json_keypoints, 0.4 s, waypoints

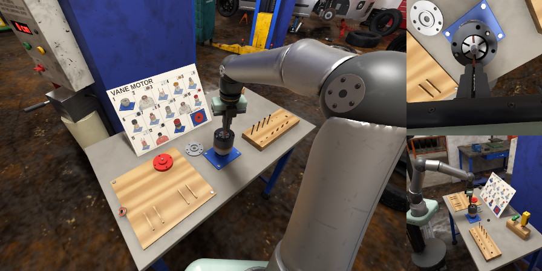R 526 86 180, -1 0 -100, 19 -98 0, 2. Base. Head 2 45. Camera 14 153 645, 70 3 -71, 4 -100 0
{"arm": {"points": [527.2, 86.2, 300.4, 524.0, 96.9, 180.4, 528.2, 75.4, 180.4]}, "base": [0.0, 0.0, 0.000], "head": [0.038, 0.788]}

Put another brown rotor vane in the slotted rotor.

{"arm": {"points": [526.3, 84.8, 294.1, 524.4, 94.7, 174.1, 528.0, 75.1, 174.1]}, "base": [0.0, 0.0, 0.001], "head": [0.035, 0.789]}
